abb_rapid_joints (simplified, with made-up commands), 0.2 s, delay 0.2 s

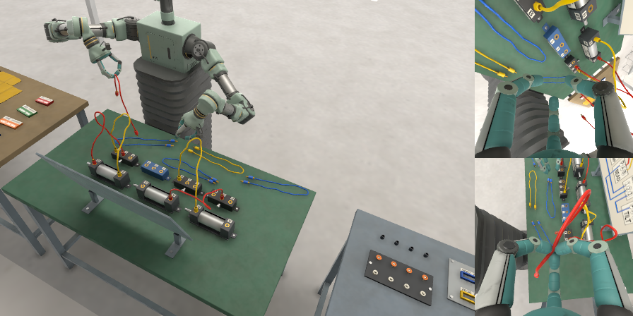R joints 97 37 -67 117 -97 87 -88, 416 -20 410, 5 61 -79, 84 -46 -30, 6, tips 0 -12 132, 8 6 132, -9 7 131. L joints 29 54 1 112 141 -134 -106, 428 331 240, 18 -51 -84, 96 -10 27, 40, tips 0 29 147, 24 -14 147, -24 -14 146. Torso joints 436. Base. Camera 1329 1013 1234, -64 -28 -71, -46 89 6
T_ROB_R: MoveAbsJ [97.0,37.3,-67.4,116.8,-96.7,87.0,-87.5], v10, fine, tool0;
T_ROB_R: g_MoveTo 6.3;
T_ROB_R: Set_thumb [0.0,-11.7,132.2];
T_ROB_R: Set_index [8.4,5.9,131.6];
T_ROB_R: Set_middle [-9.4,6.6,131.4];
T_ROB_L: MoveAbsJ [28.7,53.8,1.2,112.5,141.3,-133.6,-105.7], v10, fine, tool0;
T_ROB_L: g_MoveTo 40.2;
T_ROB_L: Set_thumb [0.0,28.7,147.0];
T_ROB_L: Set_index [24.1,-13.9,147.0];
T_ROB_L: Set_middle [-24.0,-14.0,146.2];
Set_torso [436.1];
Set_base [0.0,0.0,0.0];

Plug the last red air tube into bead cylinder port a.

T_ROB_R: MoveAbsJ [94.7,20.2,-71.2,113.6,-107.4,75.8,-92.9], v400, fine, tool0;
T_ROB_R: g_MoveTo 0.0;
T_ROB_R: Set_thumb [0.0,-8.4,129.9];
T_ROB_R: Set_index [4.6,2.9,129.0];
T_ROB_R: Set_middle [-5.4,3.6,128.4];
T_ROB_L: MoveAbsJ [28.6,53.9,1.3,112.6,141.4,-133.5,-105.7], v10, fine, tool0;
T_ROB_L: g_MoveTo 40.9;
T_ROB_L: Set_thumb [0.0,28.5,147.0];
T_ROB_L: Set_index [24.4,-14.1,147.1];
T_ROB_L: Set_middle [-24.3,-14.3,146.3];
